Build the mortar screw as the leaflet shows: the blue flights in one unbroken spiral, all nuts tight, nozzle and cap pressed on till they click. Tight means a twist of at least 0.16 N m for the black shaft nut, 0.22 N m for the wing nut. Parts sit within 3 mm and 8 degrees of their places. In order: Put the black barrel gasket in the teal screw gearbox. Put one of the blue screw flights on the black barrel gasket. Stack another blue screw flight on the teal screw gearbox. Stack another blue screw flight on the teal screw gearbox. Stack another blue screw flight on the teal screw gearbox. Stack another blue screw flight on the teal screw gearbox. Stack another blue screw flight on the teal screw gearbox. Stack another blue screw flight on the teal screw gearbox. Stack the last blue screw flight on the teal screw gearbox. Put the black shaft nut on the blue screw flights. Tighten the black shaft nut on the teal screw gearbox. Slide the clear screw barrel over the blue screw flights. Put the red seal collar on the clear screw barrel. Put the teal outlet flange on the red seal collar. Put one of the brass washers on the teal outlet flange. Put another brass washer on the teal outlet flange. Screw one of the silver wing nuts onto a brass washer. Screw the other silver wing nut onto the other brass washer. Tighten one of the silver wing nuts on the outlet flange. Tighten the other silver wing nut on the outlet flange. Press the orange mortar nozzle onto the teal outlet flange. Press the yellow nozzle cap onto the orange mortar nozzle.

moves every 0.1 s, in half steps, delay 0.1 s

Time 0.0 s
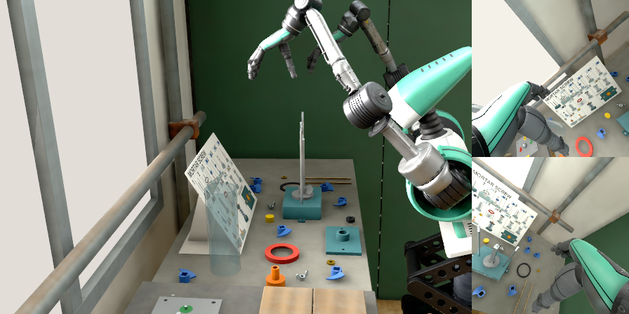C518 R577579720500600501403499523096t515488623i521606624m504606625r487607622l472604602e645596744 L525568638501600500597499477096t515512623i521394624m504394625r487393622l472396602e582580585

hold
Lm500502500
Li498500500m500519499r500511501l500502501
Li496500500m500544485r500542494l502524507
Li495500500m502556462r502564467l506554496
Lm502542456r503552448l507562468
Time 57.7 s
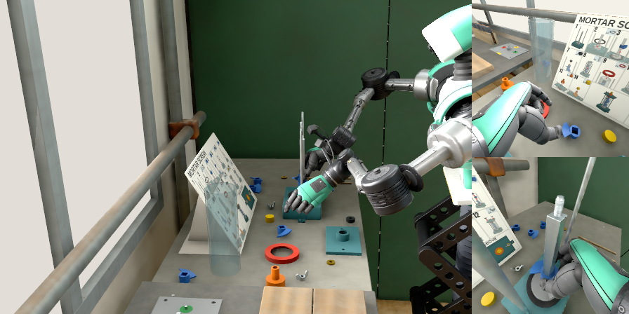C518 R550664688449586492484500599015t516525625i515566625m507544564r490542558l478541552e622597734 L538668627457580542571500571027t515482624i515424625m506456574r490460566l479461560e585620541

hold
R500500500t501504499i500497499
Rt501500500i500499500
Rt500499500i500501500
R500498500t500498500i500502500
R500496500t500498500i500502500
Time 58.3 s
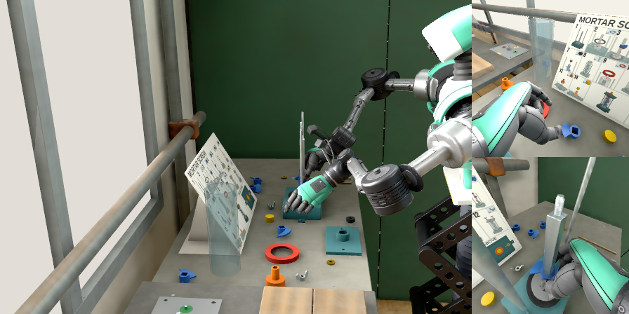C518 R549664688449586492484500599017t516524625i515567626m507544564r490542558l478541552e622597734 L538668627457580542571500571027t515482624i515424625m506456574r490460566l479461560e585620541

R502494500t500497500i500503500 L499502502500498500500
R512482499t500494500i500507500m500499504r500499502l500499502 L493508516500492500500
R526468498t500495500m500500506r500497504l500499504 L485516532502482500500
R553454498t500497500m500499507r500499506l500499503 L475528553502472500500
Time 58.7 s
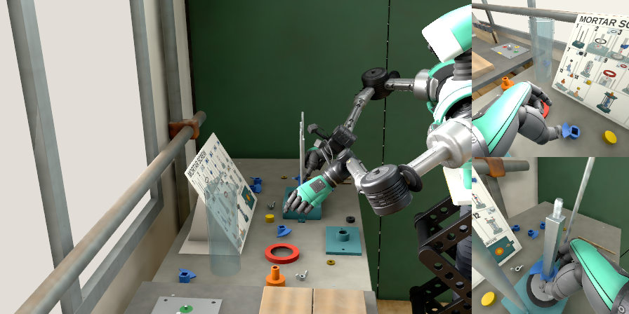C518 R551662688449586492484500599024t515520625i515572626m507544566r490541559l478540553e623596735 L537669629456580541568500573027t515482624i515424625m506456574r490460566l479461560e584622547

R575446497m500500506l501498503e531474526 L468538565500466500500
R571422496500496500500t500499500i500502500r500501503l501499503e535462527 L473546562500468502500
R550398493500490500500r500500502e536454524 L482552545500476502500
R518378490502482500500i500501500r500500502e536450521 L489548523500486500500
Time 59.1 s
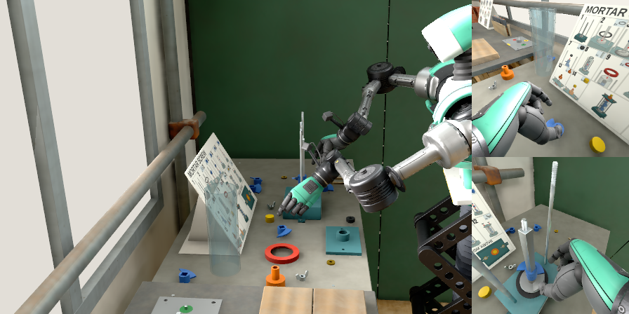C518 R563651688449585491483500599027t515518625i515575626m507544573r490541564l479539557e629591739 L531677639449580532552500585027t515482624i515424625m506456574r490460566l479461560e582628564

R493370487502478500500l500500502e533446517 L496536507
R476368487500474502500e529450510 L500520500
R472370486500468502500e529458512
R469372482497458503500e538466512
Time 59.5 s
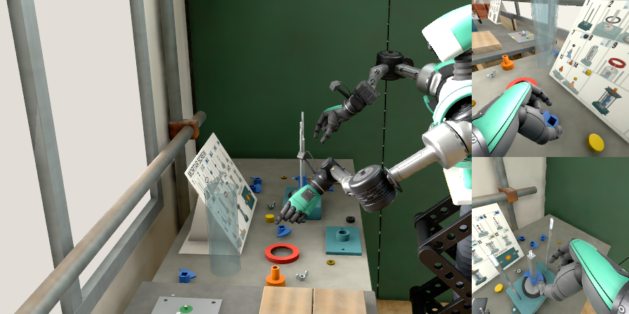C518 R564625685450585485469499595028t515517625i515576626m507544574r490541566l478539559e636581742 L530684642447580528547500588027t515482624i515424625m506456574r490460566l479461560e584631571

R469372481493450506500e542472513
R471372480493452506500e533478511
R473370482495458503500e514472497
R474370485498470500500e495466487
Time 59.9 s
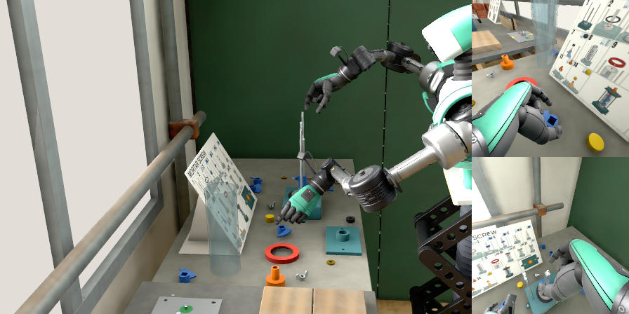C518 R557596680456583466438500579028t515517625i515576626m507544574r490541566l478539559e643573744 L530684642447580528547500588027t515482624i515424625m506456574r490460566l479461560e583631570

R475368487500478500500e482456475
R475368489501484498500e474450467
R477370491503488497500e471450462 L500500500
R480382492504492499500e472450457
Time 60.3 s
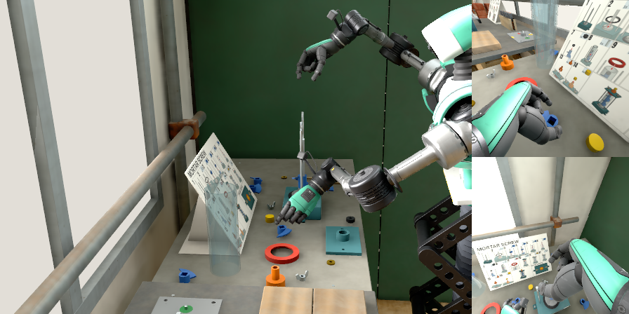C518 R553572678462584461428500569028t515517625i515576626m507544574r490541566l478539559e640566740 L530684642447580528547500588027t515482624i515424625m506456574r490460566l479461560e584631571

R482396494504494499500e478452458
R487416495504496499500
R491434496502496500500
R496464499
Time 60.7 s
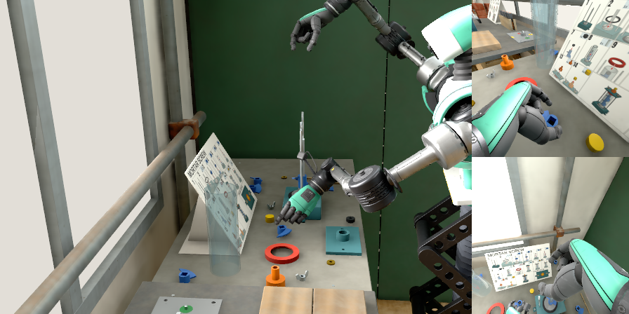C518 R550550676466586461424500565028t515517625i515576626m507544574r490541566l478539559e635556732 L530684642447580528547500588027t515482624i515424625m506456574r490460566l479461560e583631571

R498488500
hold
hold
L502508500500498502500
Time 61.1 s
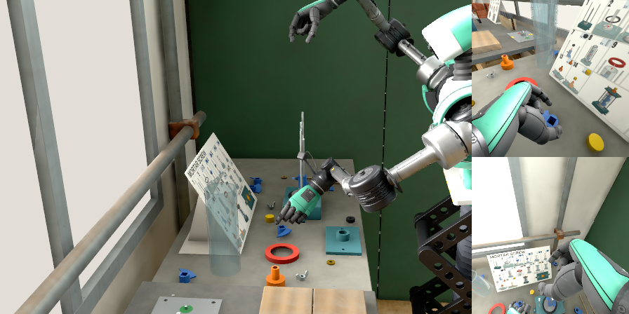C518 R549545676467586461424500565028t515517625i515576626m507544574r490541566l478539559e633554730 L530684642447580528547500588027t515482624i515424625m506456574r490460566l479461560e583631571

L502518500
L502530500500498500500
L500538498e518526508
L500534500e520528508
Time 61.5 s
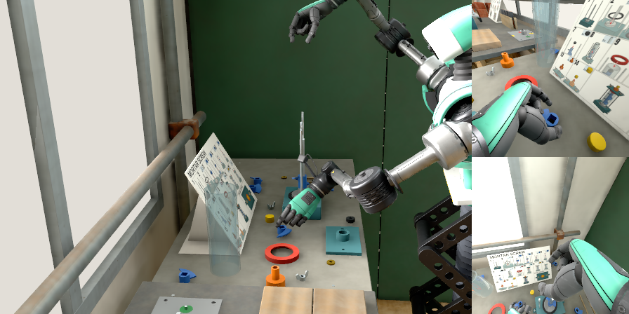C518 R549546676466586461424499565028t515517625i515576626m507544574r490541566l478539559e634554730 L530688642446579528546500589027t515482624i515424625m506456574r490460566l479461560e584633572

R500498500 L502524500e515522505
Le509512502
L500504500
hold
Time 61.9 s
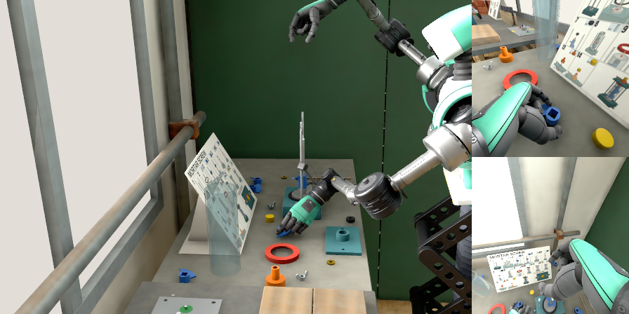C518 R549545676466586461424499565028t515517625i515576626m507544574r490541566l478539559e634554730 L530693642446579528546500589027t515482624i515424625m506456574r490460566l479461560e588637572

Lt500497500i500502500
Lt500495500i500504500
Lt500495500i500504500
Lt500495500i500504500
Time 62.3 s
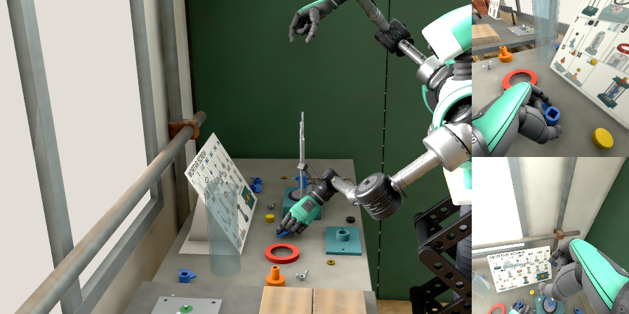C518 R549545676466586461424499565028t515517625i515576626m507544574r490541566l478539559e634554730 L530693642446579528546500589025t515480625i515425625m506456574r490460566l479461560e588637572

Lt500496500i500504500
Lt500496500i500504500
Lt500496500i500504500
Lt500495500i500504500
